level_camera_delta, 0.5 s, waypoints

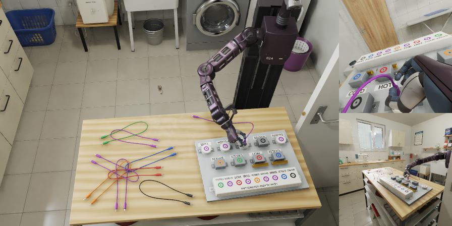R 357 1356 852, 85 51 -16, -19 1 -98, 9, tips 15 24 90, 15 54 91, 5 37 62, -8 33 56, -18 33 50. Base. Camera 1427, -2 79 61, 100 3 0

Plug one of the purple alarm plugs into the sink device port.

R500501499501500501494t500504501i500496501m500500500r500500500l500500499 B500500500
